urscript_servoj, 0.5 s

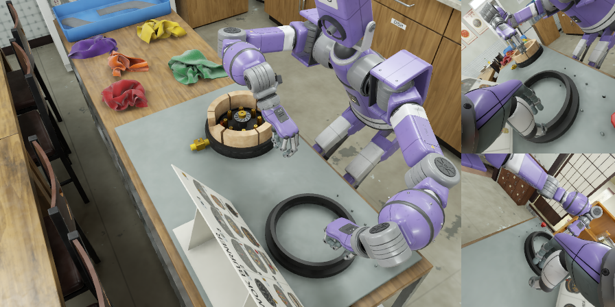R joints 135 15 -81 95 107 -64 -25, 454 134 154, 11 2 -99, -22 97 -1, 26, tips 15 26 124, 24 67 125, 6 67 125, -10 41 66. L joints 113 65 -55 55 111 -111 -93, 498 456 96, 0 -1 -100, 1 100 -1, 26, tips 15 -26 124, 24 -67 125, 6 -67 125, -10 -40 66. Torso joints 258. Base. Camera 946 756 967, -31 -61 -73, -87 50 -4
servoj([2.3514, 0.2549, -1.4125, 1.6549, 1.8739, -1.1214, -0.4304]) # right
rq_move(185) # right
set_thumb([0.015, 0.026, 0.124]) # right
set_index([0.024, 0.067, 0.125]) # right
set_middle([0.006, 0.067, 0.125]) # right
set_ring([-0.010, 0.041, 0.066]) # right
servoj([1.9732, 1.1348, -0.9657, 0.9570, 1.9366, -1.9289, -1.6220]) # left
rq_move(185) # left
set_thumb([0.015, -0.026, 0.124]) # left
set_index([0.024, -0.067, 0.125]) # left
set_middle([0.006, -0.067, 0.125]) # left
set_ring([-0.010, -0.040, 0.066]) # left
set_torso([0.258])
set_base([0.000, 0.000, 0.0000])

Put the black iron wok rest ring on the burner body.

servoj([2.3365, -0.0814, -1.4975, 1.2027, 1.8577, -1.0631, -0.3594]) # right
set_thumb([0.016, 0.026, 0.124]) # right
set_index([0.023, 0.067, 0.125]) # right
set_middle([0.007, 0.067, 0.125]) # right
set_ring([-0.010, 0.041, 0.065]) # right
servoj([1.9612, 1.1296, -0.9706, 0.9341, 1.9181, -1.9186, -1.6440]) # left
rq_move(186) # left
set_index([0.024, -0.068, 0.125]) # left
set_ring([-0.010, -0.040, 0.067]) # left
set_torso([0.259])
set_base([0.000, 0.000, 0.0002])
